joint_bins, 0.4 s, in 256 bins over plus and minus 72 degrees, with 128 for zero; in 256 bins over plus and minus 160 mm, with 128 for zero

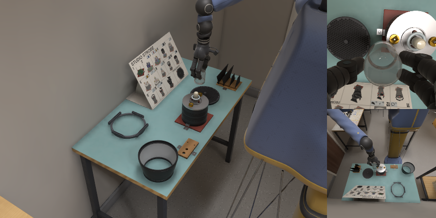R joints 89 66 -108 118 -73 -10 52, 596 -420 1017, 0 0 -100, 1 100 0, 48, tips 0 -35 176, 15 35 178, -15 35 178. Torso joints 917. Base. Camera -36 996 2070, 40 -65 -65, -85 -52 0

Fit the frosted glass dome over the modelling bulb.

132 117 122 136 130 126 146 56 128 128 128 128 128 128 128 128 128 130 128 128 128
